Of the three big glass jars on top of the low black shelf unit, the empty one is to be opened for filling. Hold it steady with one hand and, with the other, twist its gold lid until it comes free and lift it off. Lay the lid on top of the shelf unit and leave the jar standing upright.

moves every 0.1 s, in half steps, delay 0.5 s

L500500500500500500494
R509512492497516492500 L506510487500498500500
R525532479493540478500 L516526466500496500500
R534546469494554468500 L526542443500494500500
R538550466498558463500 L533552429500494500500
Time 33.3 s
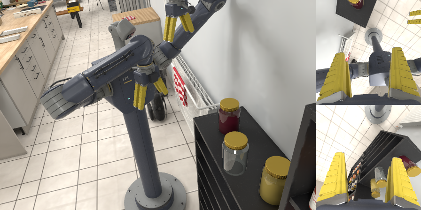C535 R473646464500600500574500568110e400609423 L510604524500600500426500432110e560583583

R537548469501560461500 L536556422500494500500
R537548469505558459500 L536558422500492500500
R537548469511556457500 L536558422
R537548469515554457500e481596474 L536558422499494498500
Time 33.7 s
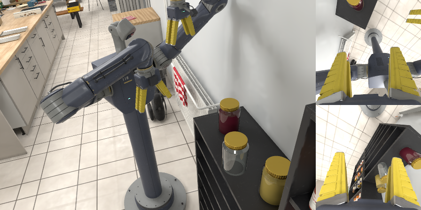C535 R476651461509599496585494553110e400613421 L512607519500600500428500431104e561584581

R537548469520552457500 L536558422497492499500
R540548470524550456500 L538558421497492499500
R540546470529546456500 L536558422499494498500
R539546472530544455500 L536558422499494498500e503540446
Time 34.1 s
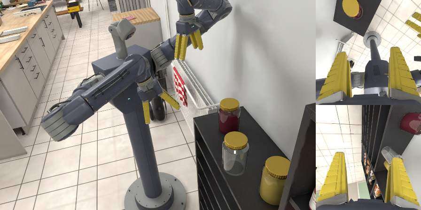C535 R484661454534593488594468513110e396627415 L519619503500600501431500427104e564590571

R540546470535542454500 L536558422497494499500
R542546473540536455500 L537558424498494501500
R542544473543532456500 L536556422499494498500
R544544472545530455500 L535556421499492498500
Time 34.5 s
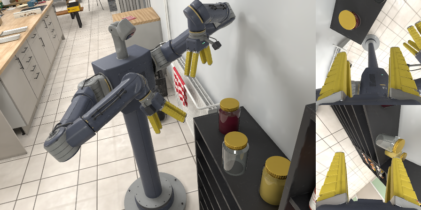C535 R493671448556581485577442472110e392647411 L527631486500600500435500424104e566598560

R545544474547526455500 L536558422499492498500
R546542475551522458500 L536558422497494499500
R549540476554518458500 L536556422497494499500
R553540478557514459500 L536556422499494498500
